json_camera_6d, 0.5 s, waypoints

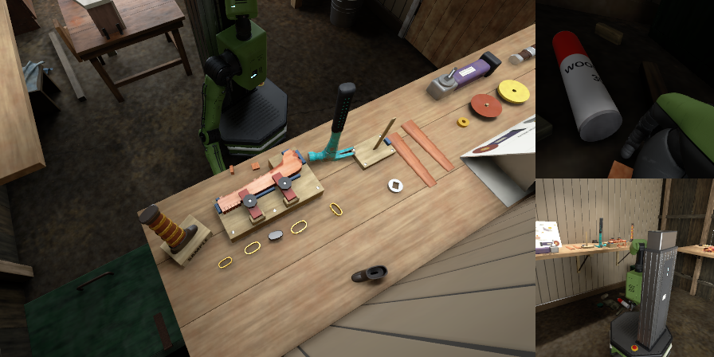R -191 228 1675, 26 47 84, -24 88 -42, 21, tips 14 21 124, 15 70 125, 6 44 74, -10 40 66. Base. Camera 1623, -1 -43 -90
{"arm": {"position": [-0.191, 0.228, 1.675], "rotation": [0.934, 0.098, -0.342, -0.245, 0.875, -0.417], "gripper": 0.021, "thumb": [0.014, 0.021, 0.124], "index": [0.015, 0.070, 0.125], "middle": [0.006, 0.044, 0.074], "ring": [-0.010, 0.040, 0.066]}, "base": [0.000, 0.000, 0.000]}

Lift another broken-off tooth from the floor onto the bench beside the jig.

{"arm": {"position": [-0.192, 0.230, 1.679], "rotation": [0.935, 0.103, -0.340, -0.247, 0.875, -0.416], "gripper": 0.000, "thumb": [0.015, 0.027, 0.124], "index": [0.015, 0.059, 0.126], "middle": [0.006, 0.044, 0.074], "ring": [-0.010, 0.040, 0.065]}, "base": [0.000, 0.000, 0.000]}
